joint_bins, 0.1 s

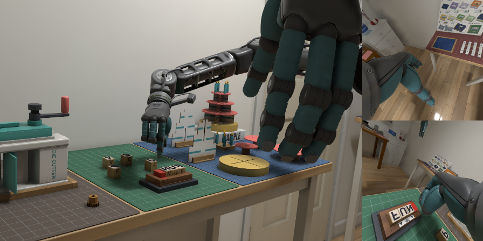R joints 97 61 -113 92 -27 50 102, 529 -205 87, -3 34 -94, 19 93 33, 0, tips 24 47 83, 17 50 125, 6 44 76, -10 40 72. L joints 4 117 12 115 95 -93 121, 443 455 310, 23 -22 -95, -2 -97 22, 96, tips 15 12 123, 21 -106 124, 4 -106 125, -13 -107 122. Torso joints 332. Base. Camera 529 813 362, -5 -98 -18, -100 3 7

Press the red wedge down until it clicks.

127 128 128 128 128 128 127 0 128 127 127 128 128 128 128 128 128 128 128 127 128 128 128 128 128 128 128 255 128 128 128 128 128 128 128 128 128 128 128 128 128 128 128 128
